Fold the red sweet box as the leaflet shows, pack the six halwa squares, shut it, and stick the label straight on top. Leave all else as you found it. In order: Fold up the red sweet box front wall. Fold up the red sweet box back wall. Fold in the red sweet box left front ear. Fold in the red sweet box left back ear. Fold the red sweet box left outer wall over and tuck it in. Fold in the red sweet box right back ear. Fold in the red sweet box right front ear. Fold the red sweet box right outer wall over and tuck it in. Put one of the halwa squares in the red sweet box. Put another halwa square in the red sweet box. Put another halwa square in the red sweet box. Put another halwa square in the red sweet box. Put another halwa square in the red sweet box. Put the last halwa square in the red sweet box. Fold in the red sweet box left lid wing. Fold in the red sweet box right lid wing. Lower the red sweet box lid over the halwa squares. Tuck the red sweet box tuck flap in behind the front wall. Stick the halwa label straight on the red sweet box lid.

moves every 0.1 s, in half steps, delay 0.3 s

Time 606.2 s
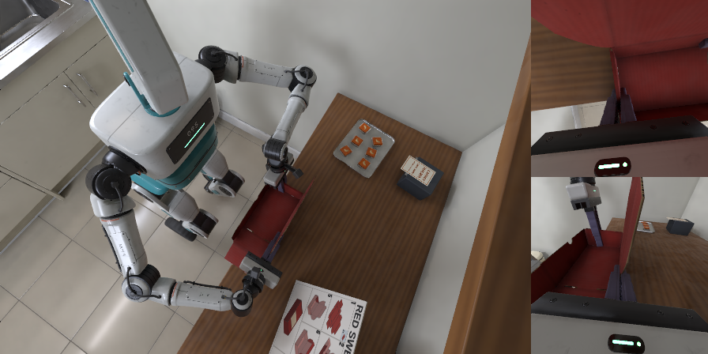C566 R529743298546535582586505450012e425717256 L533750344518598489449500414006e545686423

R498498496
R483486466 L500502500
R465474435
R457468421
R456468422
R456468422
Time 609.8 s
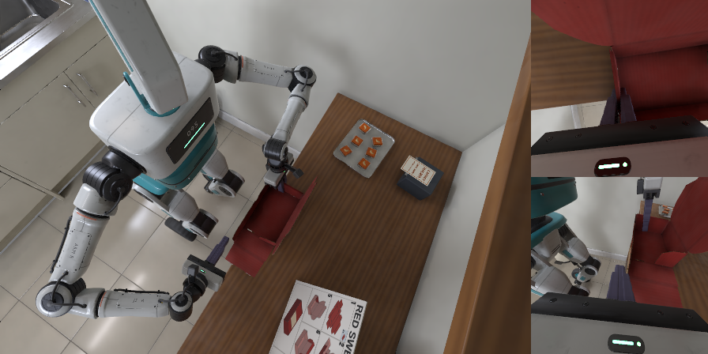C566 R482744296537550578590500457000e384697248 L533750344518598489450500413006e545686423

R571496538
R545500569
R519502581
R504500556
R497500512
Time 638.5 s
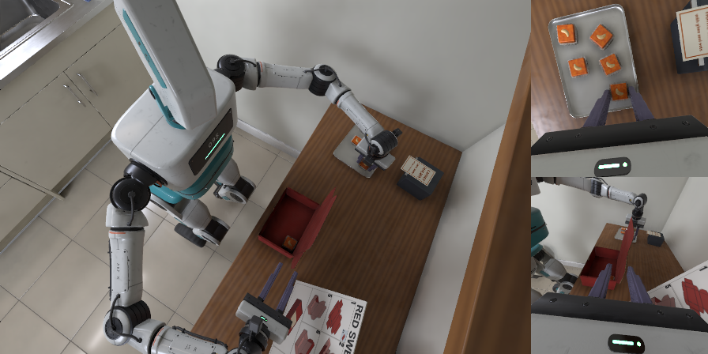C566 R531702266546542578587497450036e429692234 L617746372517597518575500434044e561681419

L401466467502554501500
L392474463502560501500
L388476461501564503500
L388476461501564503500
L389480455501564503500
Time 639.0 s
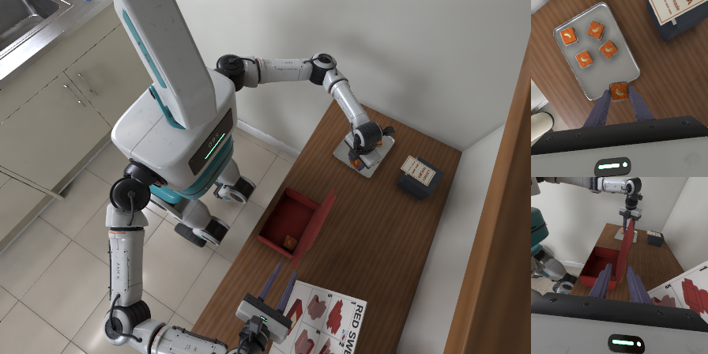C566 R531702266546542578587497451036e429692234 L600732366523597512549499413044e560676427

L395484446501562503500
L403492433503554502500
L413498420503542502500
L421504411502536501500
L427506408502536501500
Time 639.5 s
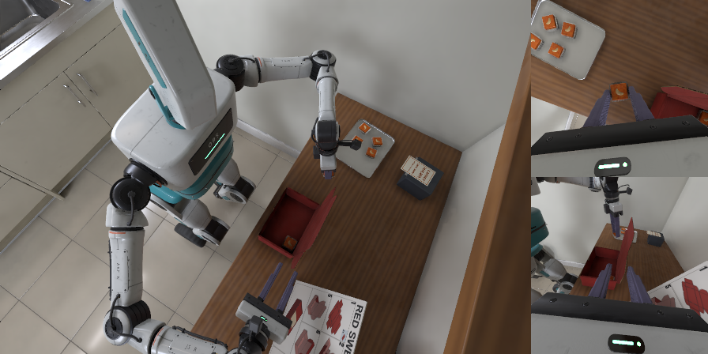C566 R531702266546542578587497451036e429692234 L570727353526597498491500400044e560675429

L433508406502536501500
L443510408502534501500
L487514425500522500500
L529516443498510499500
L532512470
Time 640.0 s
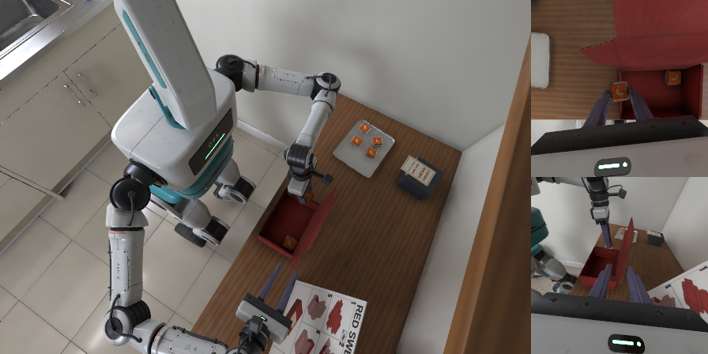C566 R531702266546542578587497450036e429692234 L550728328523597492457503410044e561675405

hold
L503500499
hold
hold
L498500496
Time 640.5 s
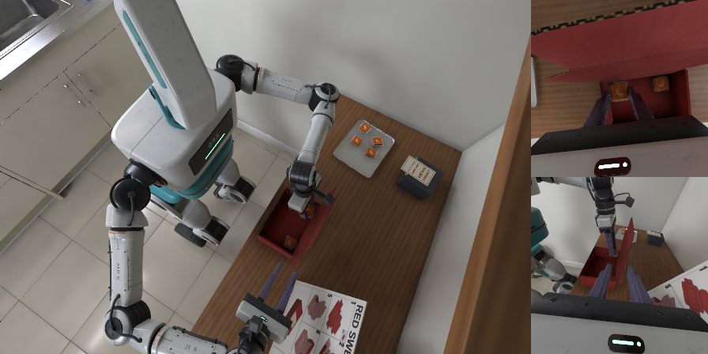C566 R531702266546542578587497450036e429692234 L553731318523597490450503413044e560675395

L495508492
L497544493
L499580497
L500576500
L500552500500500500506
L500526500
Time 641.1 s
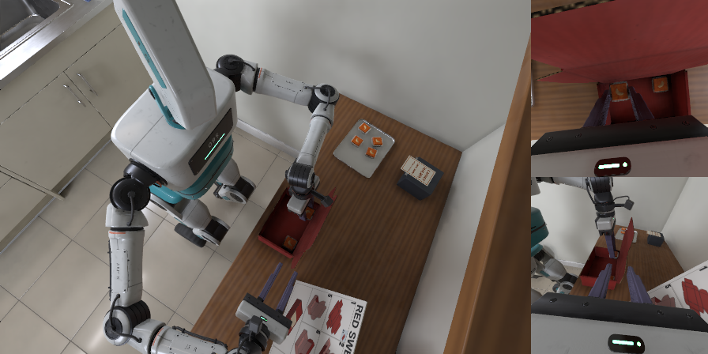C566 R531702266546542578587497450036e429692234 L552735317523597490450503413044e559677394

hold
hold
L500494500
L500462500
L498426503500500500507
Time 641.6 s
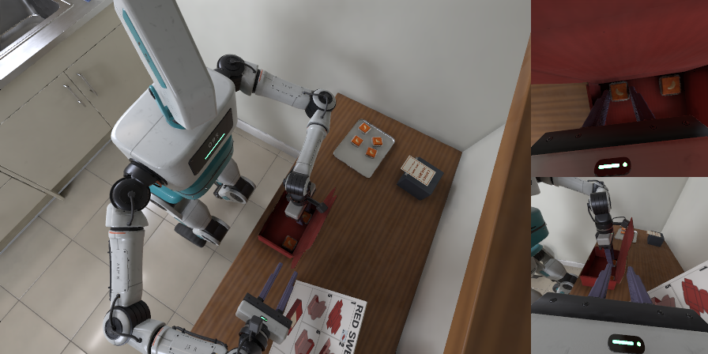C566 R531702266546542578587497450036e429692234 L552747317523597490450503413050e559683395

L483416518
L474424536500496500500
L503450565499482502500
L540476589499468502500
L560490599499464502500
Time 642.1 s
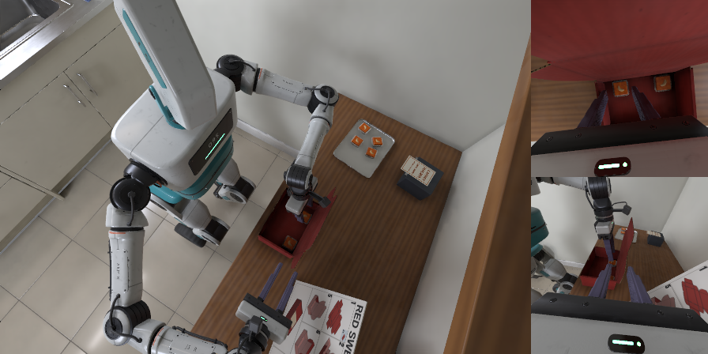C566 R531702266546542578587497450036e429692234 L551735318523597490450503413057e560677395

L565492597499464502500
L569496595499464502500
L575500589499460502500
L585504581500450500500
L592508572501442498500
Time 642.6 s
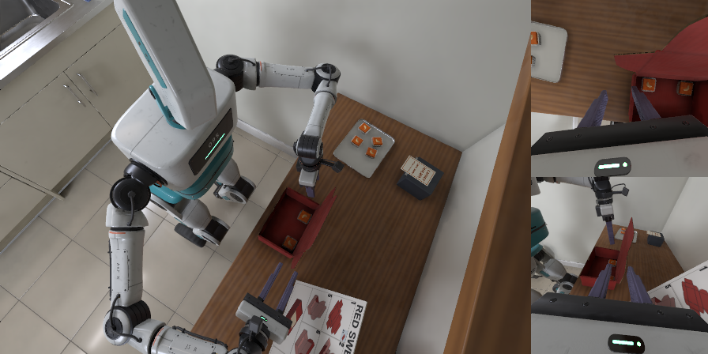C566 R531702266546542578587497450036e429692234 L560727341524597494475501403057e562674417

L599512564501438498500
L602514559500438500500
L603514554500438500500
L603514554501438498500
L603514554501440498500
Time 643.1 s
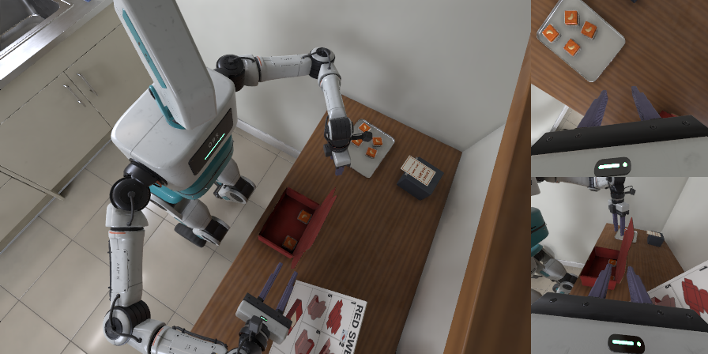C566 R531702266546542578587497450036e429692234 L584728362524597505524500403057e559674432

L604514553499440497500
L599512550500444496500
L590512544502448497500
L564508529499462497500
L529502510
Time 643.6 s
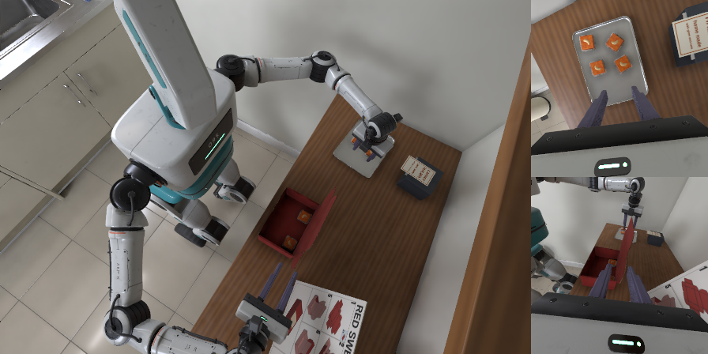C566 R531702266546542578587497450036e429692234 L613732378515597518574500433057e560675428

L507498500
hold
L501500498501500498500
hold
L501508498
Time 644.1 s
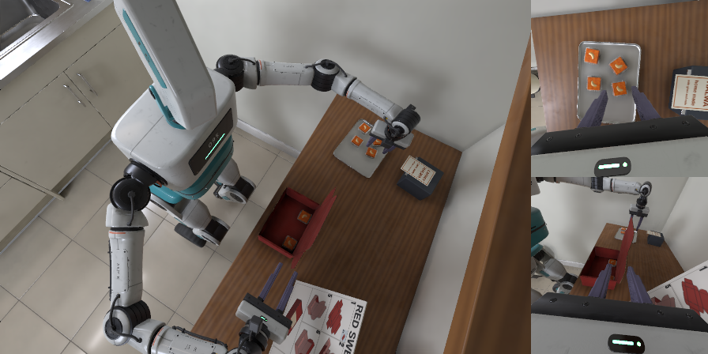C566 R531702266546542578587497450036e429692234 L626734385511597521590500456057e562674419

L503538499500498500500
L504564500500494500500
L504560500
L500540500500500500497
L500518500
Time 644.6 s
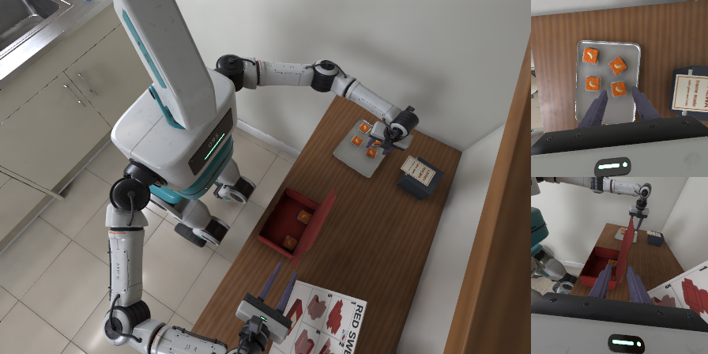C566 R531702266546542578587497450036e429692234 L627737385511597522590499457057e562676418

L500506500
L500500500500500500497
hold
L500498500500500500497
hold
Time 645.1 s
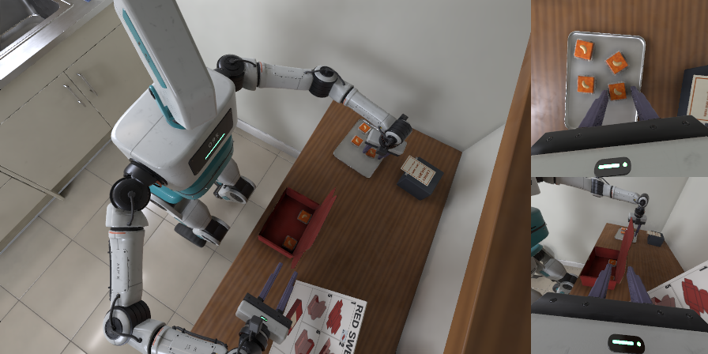C566 R531702266546542578587497450036e429692234 L627747385511597522591500458054e561680417

L500500500500500500497
hold
L500500500500500500497
hold
L500500500500500500497
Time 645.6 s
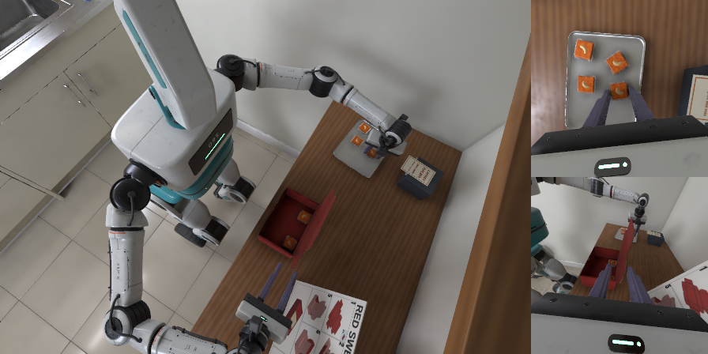C566 R531702266546542578587497450036e429692234 L627747385511597522591500458045e561680417

L500494500
L498464499
L490440494500504500500
L461444476500524500500
L429462462500544500500
L408472455500556500500
L396478447502562501500
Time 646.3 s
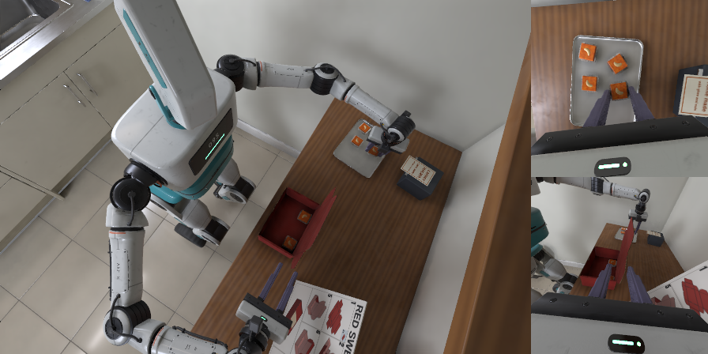C566 R531702266546542578587497450036e429692234 L626740384511597522590500457044e561677418

L392482443501564503500
L390482442501566503500
L390482442501566503500
L390482442501566503500
L394484436501566503500
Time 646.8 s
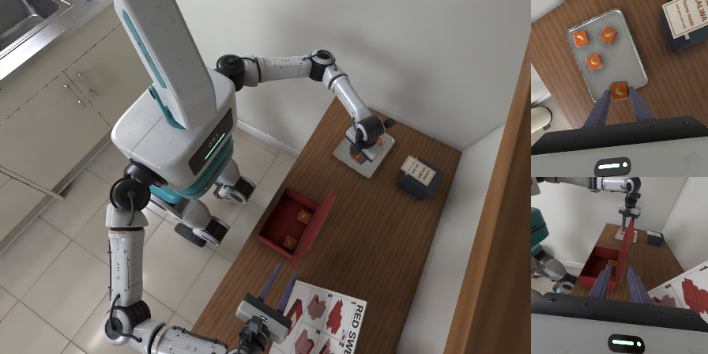C566 R531702266546542578587497451036e429692234 L601732371522597514556499417044e559675431

L398486430501564503500
L407492419501552503500
L417498413501536503500
L423504407501528503500
L429506404499526502500
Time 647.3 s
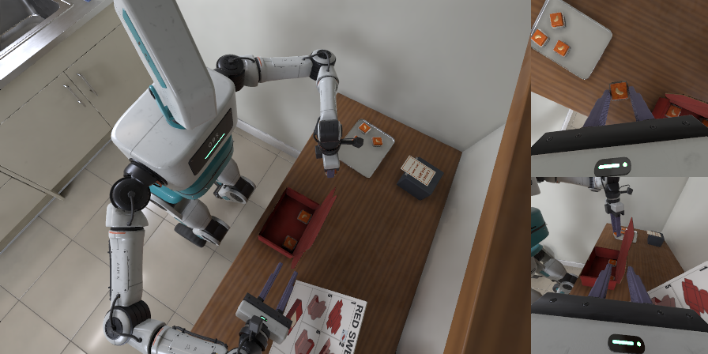C566 R531702266546542578587497451036e429692234 L572727354526597499497500400044e560674429

L432506403499526502500
L433504402499528502500
L434506400498528499500
L441506404498526499500
L482512417497518501500
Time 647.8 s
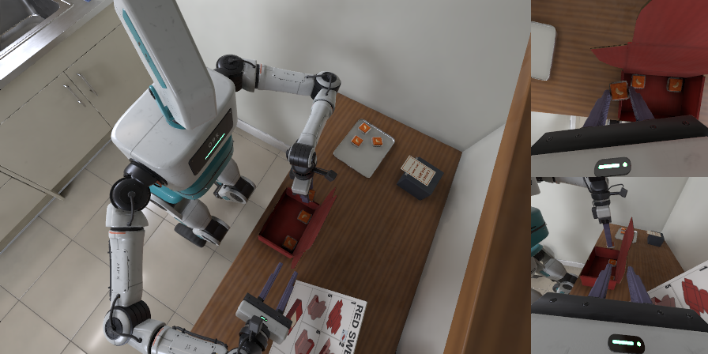C566 R531702266546542578587497450036e429692234 L551727329524597493468501405044e561675403

L528518438499508502500
L534514467
L516504489498502499500
hold
hold
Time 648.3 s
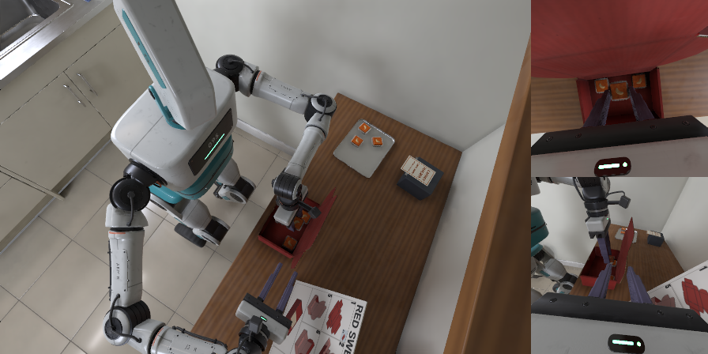C566 R531702266546542578587497450036e429692234 L543730305521597489451501413044e555675382

L502544501
L502586501
L502582501
L500552500498498499506
L500526500
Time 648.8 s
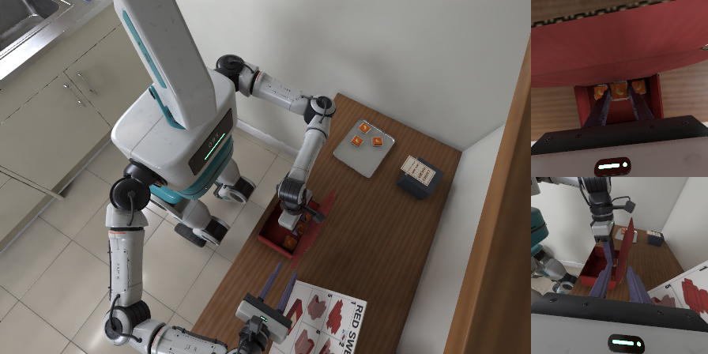C566 R531702266546542578587497450036e429692234 L545735304522597488450501414044e555677382

hold
hold
hold
hold
L500492500
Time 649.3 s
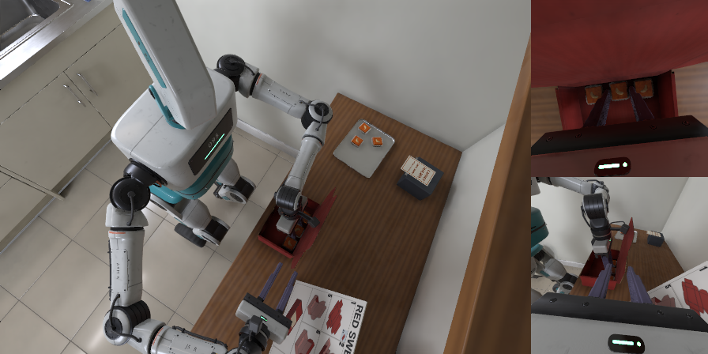C566 R531702266546542578587497450036e429692234 L545747304522597488451500413044e555683383

L500460500
L497426505500500500507
L482414522
L476422544502496501500e511470521
L509450575502484501500
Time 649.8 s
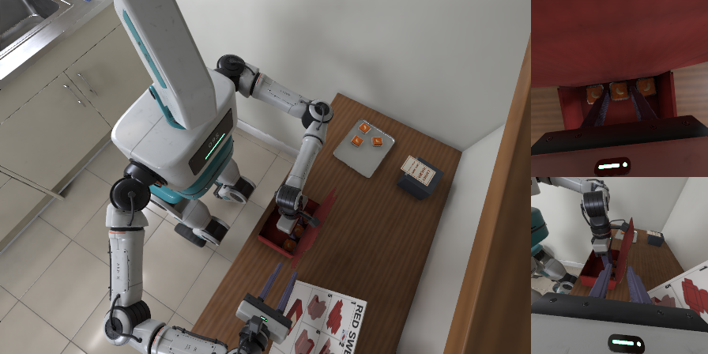C566 R531702266546542578587497450036e429692234 L545744304522597488451500413050e555681383

L548478599502474501500
L567492610501470503500
L571496612499470502500
L571498612500470500500
L572498610503468499500
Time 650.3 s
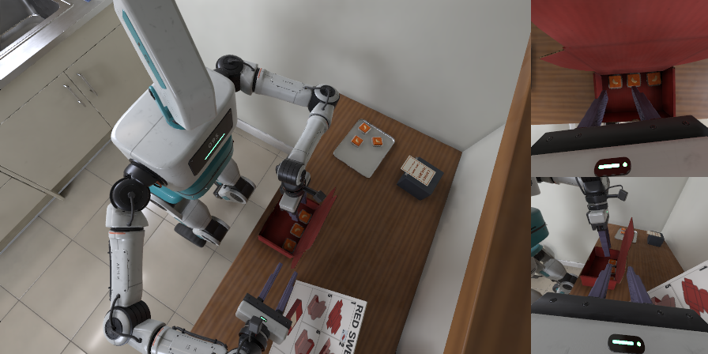C566 R531702266546542578587497450036e429692234 L547727319523597490460500408057e560674395

L574500607503464499500
L578504603502460501500
L585510600502452501500
L590514596502446501500
L590514591500442500500
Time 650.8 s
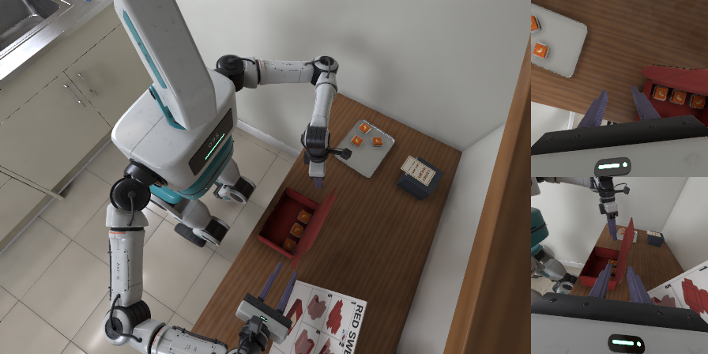C566 R531702266546542578587497450036e429692234 L567726350525597497489499401057e561674425

L591514589501442498500
L593516590501442498500
L592518592501442498500
L592518592501442498500
L585514584501446498500
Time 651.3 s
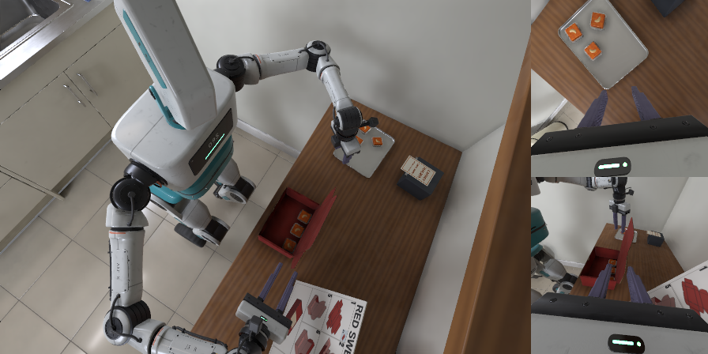C566 R531702266546542578587497450036e429692234 L591730376522597509540499408057e556675441

L552508550501466498500
L518502513
hold
hold
L501500498
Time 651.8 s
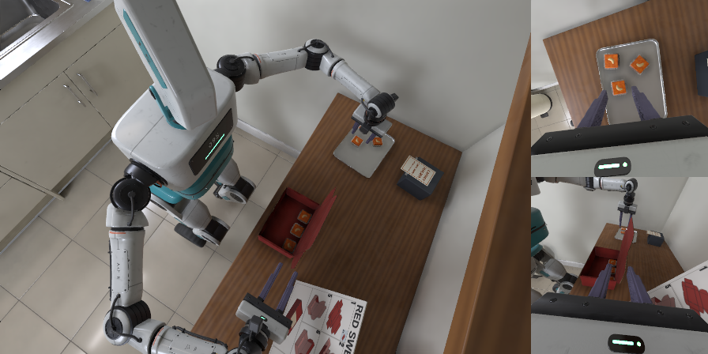C566 R531702266546542578587497450036e429692234 L613734398514597519578500438057e556676443

hold
L500518500498498499500
L502552501500496500500
L501566503500496500500
L500552500
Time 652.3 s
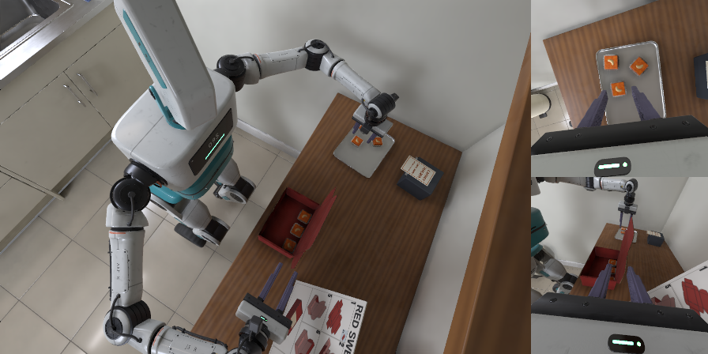C566 R531702266546542578587497450036e429692234 L613734398516597519578499438057e556676443

L500530500500498500497
L500514500
hold
hold
L500498500500500500497
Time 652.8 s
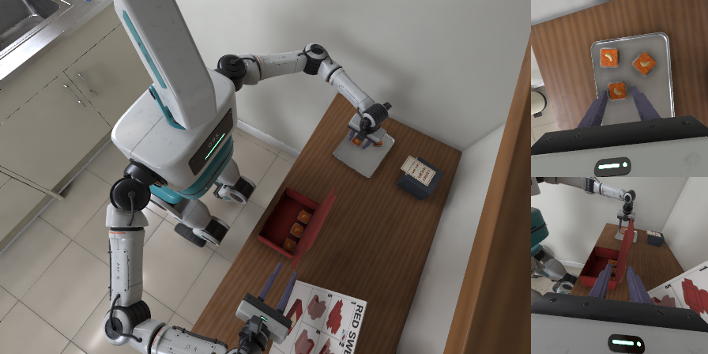C566 R531702266546542578587497450036e429692234 L613747398515597519580500440057e555680443

hold
L500500500500500500497
hold
L500500500500500500497
hold
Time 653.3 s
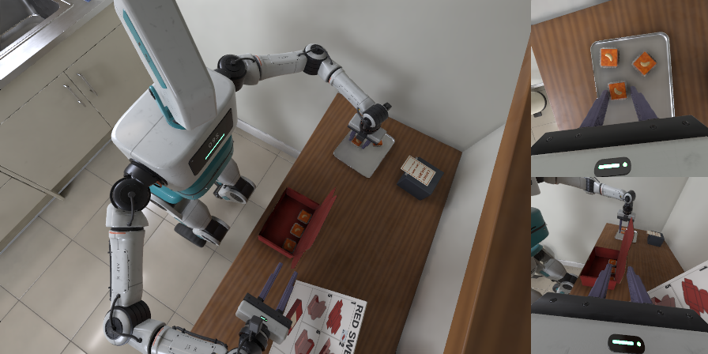C566 R531702266546542578587497450036e429692234 L613747398515597519580500440048e555681443

L500500500500500500497
hold
L500500500500500500497
hold
L500482500
L498450499
L479436480500512500500
L449448449500534500500
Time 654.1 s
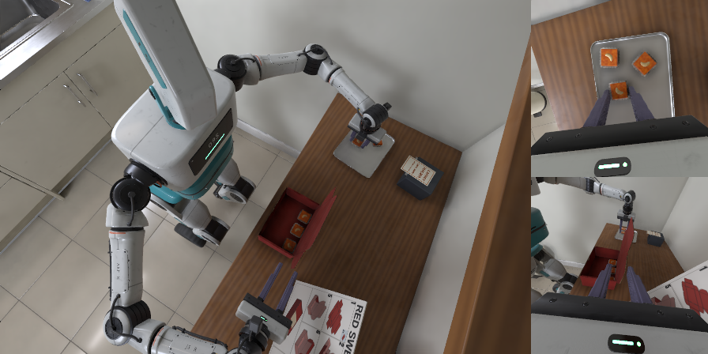C566 R531702266546542578587497450036e429692234 L613747398515597519580500440044e555681443

L426464425500550500500
L415474416500556500500
L411478412500558500500
L410480409502558501500
L410482409501558503500e514492464
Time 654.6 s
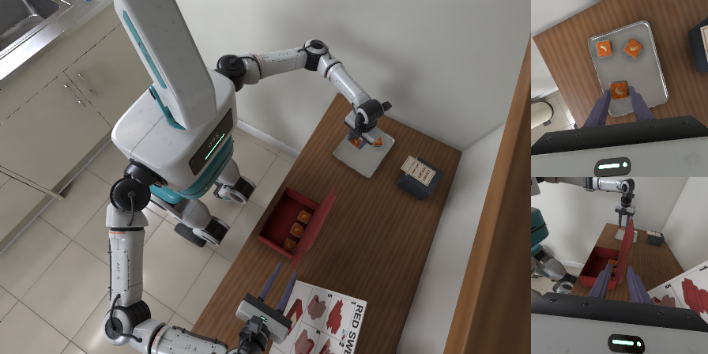C566 R531702266546542578587497451036e429692234 L604734388519597515564499424044e555677444

L409482411501558503500e516488454
L412482410499556502500
L415488408499550502500
L419492405496540502500
L419498405496528502500
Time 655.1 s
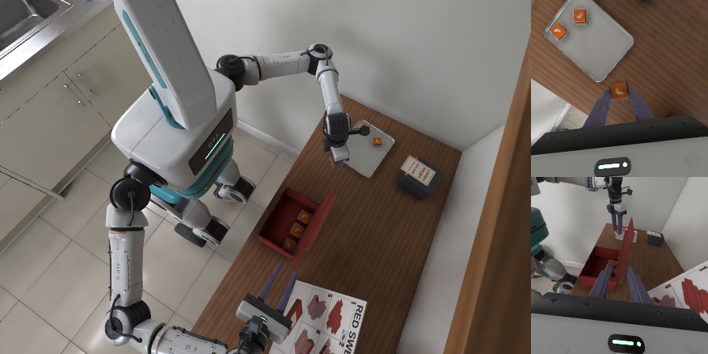C566 R531702266546542578587497451036e429692234 L579728364525597504514500401044e558675436

L422502404493522503500
L425504404493522503500
L425506404493522503500
L426506402495522501500
L426504402495522501500
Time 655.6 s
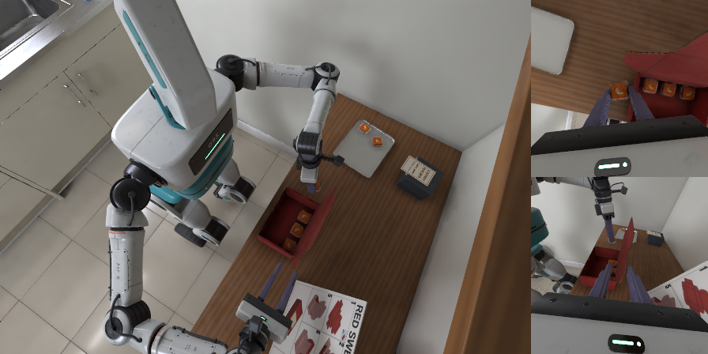C566 R531702266546542578587497450036e429692234 L556726338524597492479497402044e562675414

L426504402492522502500
L429510409492520502500
L435518417495518501500
L454518440495514501500
L480510474
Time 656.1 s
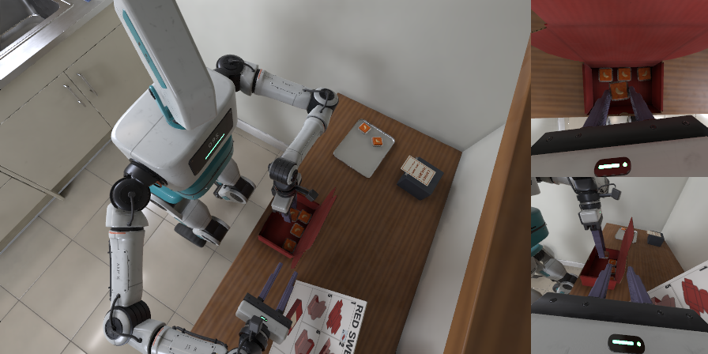C566 R531702266546542578587497450036e429692234 L535728311519597483459492409044e557676388

hold
hold
hold
L500540500
L502578501501502503500
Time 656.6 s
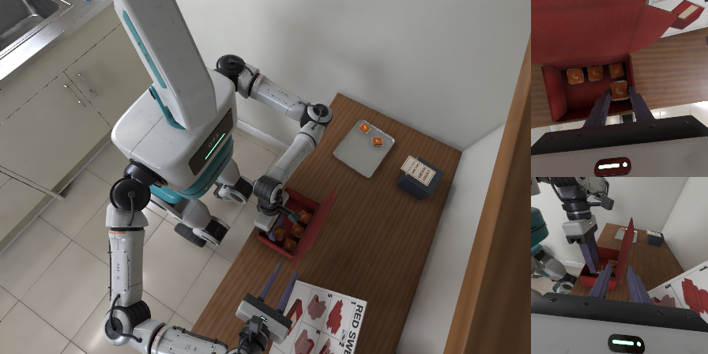C566 R531702266546542578587497450036e429692234 L525731298516596478451489414044e552677376

L502574501
L500550500500500500506
L500526500
hold
hold
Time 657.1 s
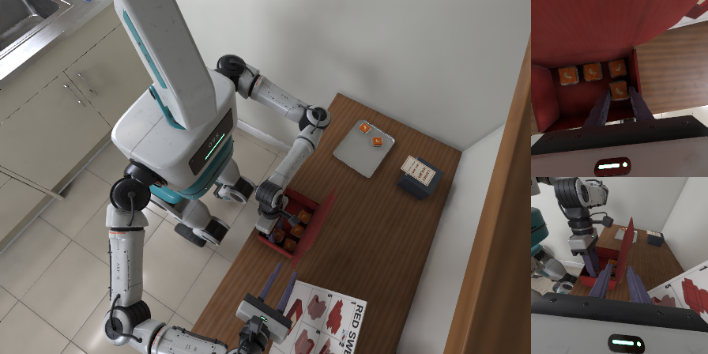C566 R531703266546542578587497450036e429692234 L526743298515597479450489414044e552683378

L500492500
L500460500
L501426503500500500507e504472498
L511414516502496501500e509464508
L528422535503492499500
